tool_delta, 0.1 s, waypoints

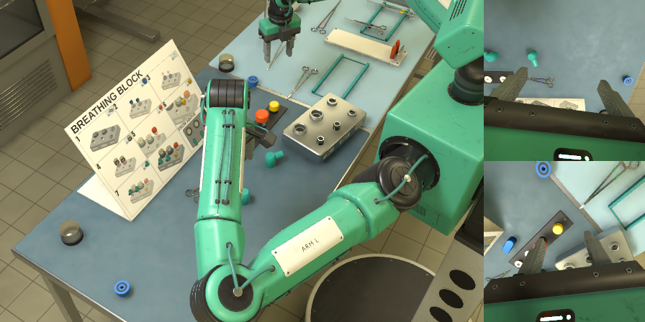R 105 970 1284, 1 100 -1, 91 0 41, 60. L -27 887 768, 0 100 1, -66 1 -75, 110. Base. Camera 1158, 0 75 67, 100 0 0

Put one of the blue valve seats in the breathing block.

R543490540501501525500 L506514503499500500500 B500500500
